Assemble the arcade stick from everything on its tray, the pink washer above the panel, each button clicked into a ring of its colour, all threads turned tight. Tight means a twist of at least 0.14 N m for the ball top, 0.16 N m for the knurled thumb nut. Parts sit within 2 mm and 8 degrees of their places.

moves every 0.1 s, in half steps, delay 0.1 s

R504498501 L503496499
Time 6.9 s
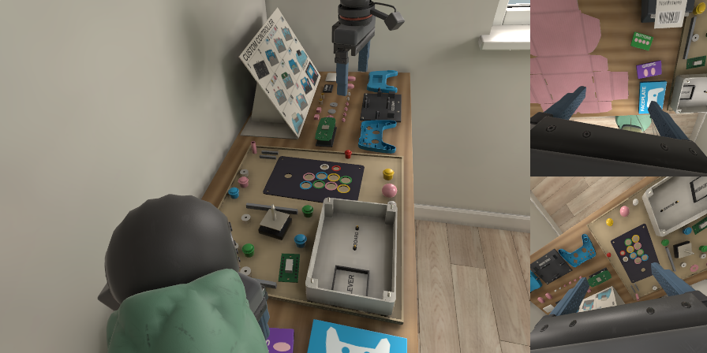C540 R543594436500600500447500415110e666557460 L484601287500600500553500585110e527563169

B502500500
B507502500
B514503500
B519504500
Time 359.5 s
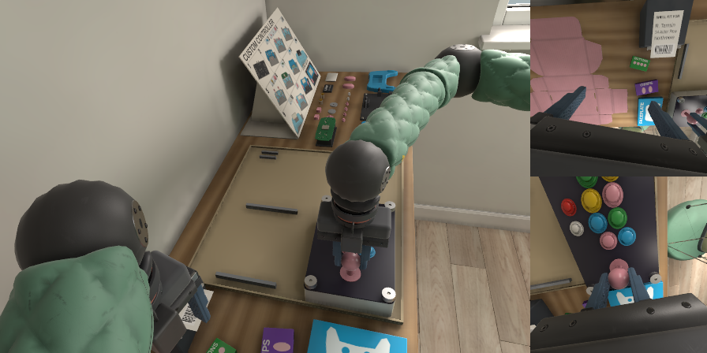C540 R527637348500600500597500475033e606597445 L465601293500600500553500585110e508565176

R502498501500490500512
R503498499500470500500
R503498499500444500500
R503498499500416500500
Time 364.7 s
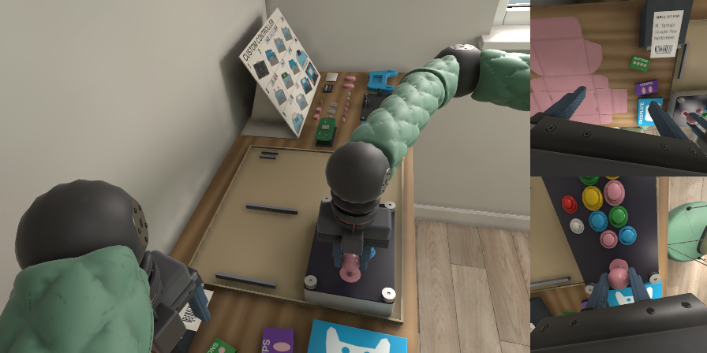C540 R527638347500600500597500476033e606597444 L465601293500600500553500585110e508565176

hold
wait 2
R503498499500480500512
R503498499500454500500
R503496499499426502500
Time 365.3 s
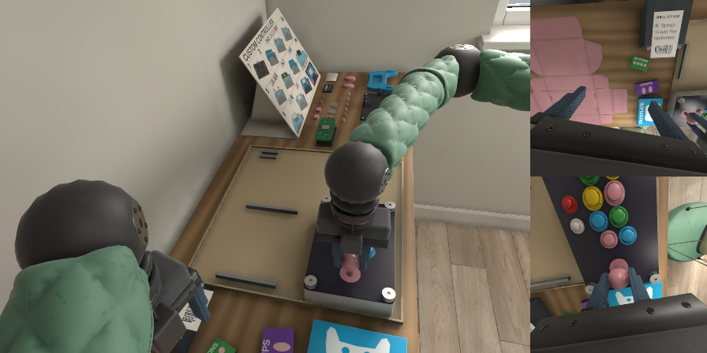C540 R527638347500600500598500481033e606597444 L465601293500600500553500585110e508565176

R503496499499406502500
R502498501500396500500
R503498499500394500500
R503496499500394500500
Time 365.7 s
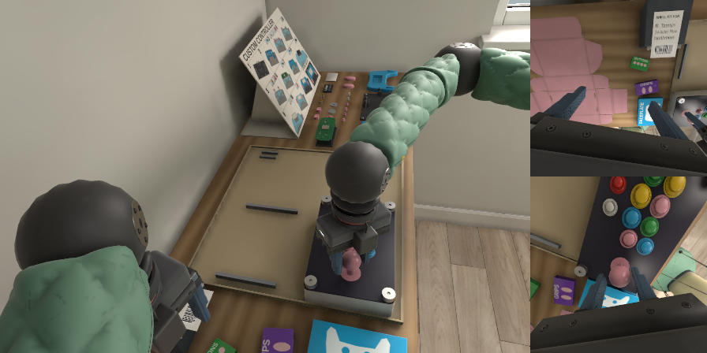C540 R527638347500600500589500546045e606596445 L465601293500600500553500585110e508565176

R503496499500394500500e495492497
R503498499500416500500
R502498501500456500500
hold
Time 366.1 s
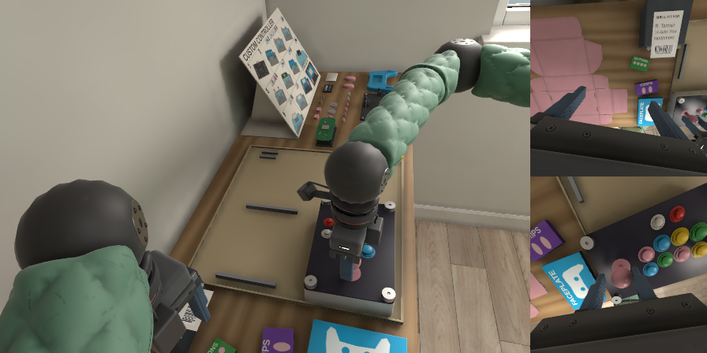C540 R527637347500600500534500594045e606594445 L465601293500600500553500585110e508565176

hold
hold
R503496499499522502460
R503496499499548502460
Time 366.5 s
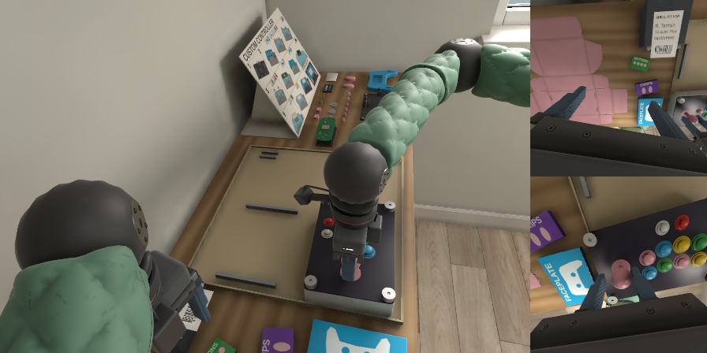C540 R527638347500600500531500595045e606594445 L465601293500600500553500585110e508565176

R503498499500574500460
R503498499500594500464
R503498499500606500500
R503498499500608500500
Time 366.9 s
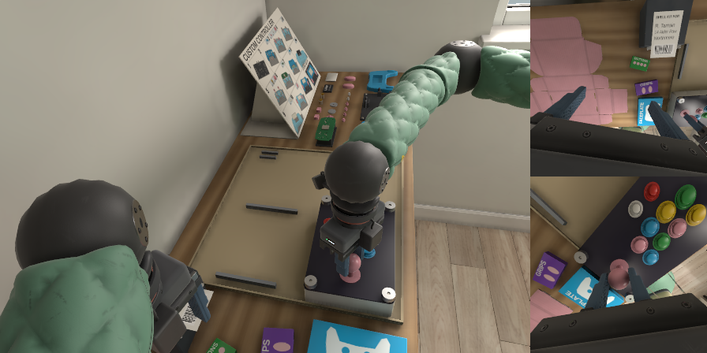C540 R527637347500600500579500561034e606595445 L465601293500600500553500585110e508565176

R503498499500610500500
R503498499500608500500
R502498501500586500500
R502498501500546500500
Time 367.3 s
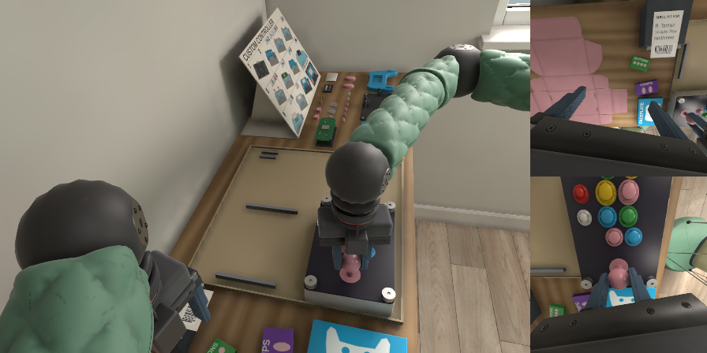C540 R527637347500600500599500487034e606597444 L465601293500600500553500585110e508565176

hold
hold
R502498501500480500512
R502498501500454500500
